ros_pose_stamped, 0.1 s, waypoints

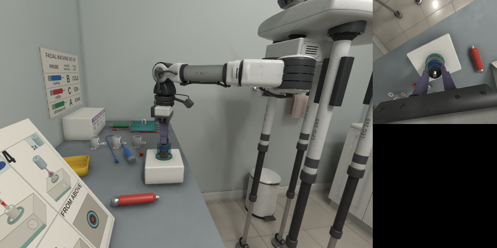R 724 101 143, -1 0 -100, 27 96 -1, 30. Base. Camera 791 715 367, -22 -94 -26, -98 21 5
pose: {position: {x: 0.7242, y: 0.1013, z: 0.1427}, orientation: {x: -0.135, y: -0.991, z: 0.003, w: 0.004}}
gripper: {position: 0.0300}
base: {forward: 0.0000, left: 0.0000, turn_left: 0.000}

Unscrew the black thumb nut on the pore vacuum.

pose: {position: {x: 0.7244, y: 0.1015, z: 0.1426}, orientation: {x: 0.173, y: -0.985, z: 0.001, w: 0.001}}
gripper: {position: 0.0000}
base: {forward: 0.0001, left: -0.0005, turn_left: 0.000}
